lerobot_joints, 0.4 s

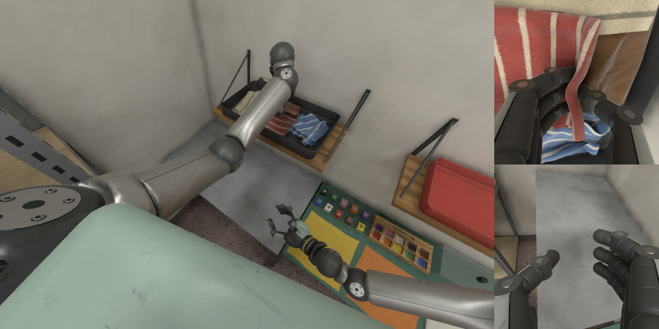R joints 50 43 -124 112 34 -16 118, 388 15 226, 47 77 -43, 88 -40 25, 40, tips 0 -30 145, 23 28 147, 0 28 147, -23 28 147. L joints 55 -5 -16 62 43 -105 141, 747 139 437, 25 -6 -97, 94 -23 25, 2, tips 0 9 143, 23 -8 145, 0 -11 147, -23 -8 145. Torso joints 936. Base. Head 23 54. Camera 123 27 913, 53 23 -82, 39 -92 0
{"right_j1.pos": 50.1, "right_j2.pos": 42.8, "right_j3.pos": -123.6, "right_j4.pos": 112.1, "right_j5.pos": 33.7, "right_j6.pos": -15.6, "right_j7.pos": 118.5, "right_grip.pos": 32, "right_thumb_x.pos": 0.0, "right_thumb_y.pos": -30.0, "right_thumb_z.pos": 145.0, "right_index_x.pos": 23.0, "right_index_y.pos": 27.9, "right_index_z.pos": 146.6, "right_middle_x.pos": 0.0, "right_middle_y.pos": 27.8, "right_middle_z.pos": 146.9, "right_ring_x.pos": -23.0, "right_ring_y.pos": 27.7, "right_ring_z.pos": 146.7, "left_j1.pos": 54.6, "left_j2.pos": -4.8, "left_j3.pos": -16.2, "left_j4.pos": 62.1, "left_j5.pos": 42.6, "left_j6.pos": -105.0, "left_j7.pos": 140.6, "left_grip.pos": 2, "left_thumb_x.pos": 0.0, "left_thumb_y.pos": 8.5, "left_thumb_z.pos": 142.8, "left_index_x.pos": 23.0, "left_index_y.pos": -8.2, "left_index_z.pos": 145.0, "left_middle_x.pos": 0.0, "left_middle_y.pos": -11.1, "left_middle_z.pos": 146.7, "left_ring_x.pos": -23.0, "left_ring_y.pos": -8.3, "left_ring_z.pos": 145.4, "t1.pos": 936.3, "forward.pos": 0.0, "left.pos": 0.0, "turn_left.pos": 0.0, "pan.pos": 22.8, "tilt.pos": 54.4}

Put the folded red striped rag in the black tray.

{"right_j1.pos": 50.1, "right_j2.pos": 42.8, "right_j3.pos": -123.6, "right_j4.pos": 112.1, "right_j5.pos": 33.7, "right_j6.pos": -15.6, "right_j7.pos": 118.5, "right_grip.pos": 32, "right_thumb_x.pos": 0.0, "right_thumb_y.pos": -30.1, "right_thumb_z.pos": 144.5, "right_index_x.pos": 23.0, "right_index_y.pos": 28.0, "right_index_z.pos": 146.0, "right_middle_x.pos": 0.0, "right_middle_y.pos": 27.7, "right_middle_z.pos": 147.0, "right_ring_x.pos": -23.0, "right_ring_y.pos": 28.5, "right_ring_z.pos": 146.4, "left_j1.pos": 57.0, "left_j2.pos": -5.9, "left_j3.pos": -15.2, "left_j4.pos": 57.9, "left_j5.pos": 41.6, "left_j6.pos": -103.8, "left_j7.pos": 140.8, "left_grip.pos": 24, "left_thumb_x.pos": 0.0, "left_thumb_y.pos": 24.9, "left_thumb_z.pos": 145.0, "left_index_x.pos": 23.0, "left_index_y.pos": -23.1, "left_index_z.pos": 146.1, "left_middle_x.pos": 0.0, "left_middle_y.pos": -23.3, "left_middle_z.pos": 146.7, "left_ring_x.pos": -23.0, "left_ring_y.pos": -22.8, "left_ring_z.pos": 146.6, "t1.pos": 936.3, "forward.pos": -0.1, "left.pos": 0.1, "turn_left.pos": 0.0, "pan.pos": 22.6, "tilt.pos": 54.3}
